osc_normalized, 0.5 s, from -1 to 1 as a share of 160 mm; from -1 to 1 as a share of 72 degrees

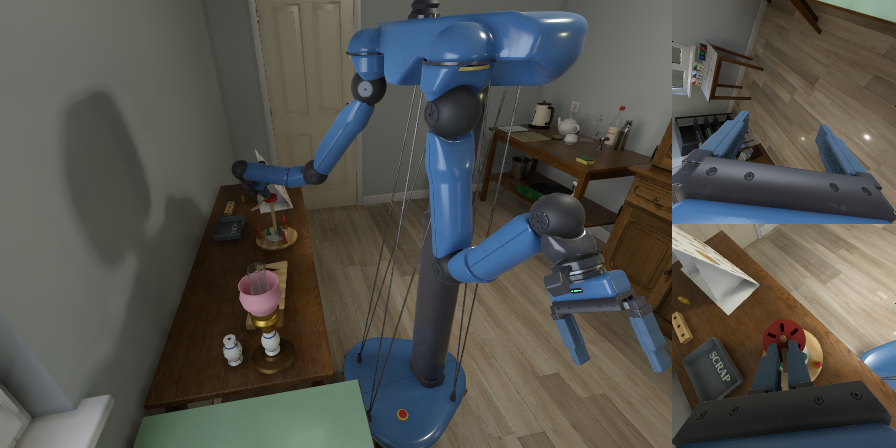R 416 -618 1024, -42 -47 -78, -74 67 0, 15. L 68 648 1229, -2 68 -73, 17 -72 -67, 94. Base. Camera 551 825 1668, -27 -82 -50, -94 33 -5

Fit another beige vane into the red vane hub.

[0.115, 0.214, 0.230, 0.000, -0.001, 0.080, 0.24, 0.000, 0.000, 0.000, 0.000, 0.000, 0.000, -1.00, 0.000, 0.000, 0.000]
